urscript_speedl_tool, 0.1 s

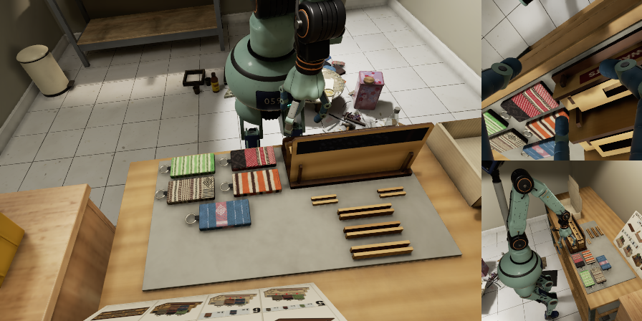R 104 507 559, -9 100 3, 52 7 -85, 90, tips 0 -55 146, 45 26 147, -45 26 146. Base. Camera 612, -6 76 64, 100 8 0

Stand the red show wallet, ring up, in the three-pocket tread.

speedl(in_tool([-0.214, -0.104, 0.047, 0.16, -0.24, -1.32]), a=5)
rq_move(117)
set_thumb([0.000, -0.052, 0.000])
set_index([0.149, 0.085, 0.020])
set_middle([-0.149, 0.093, 0.021])
set_base([0.000, 0.000, 0.00])
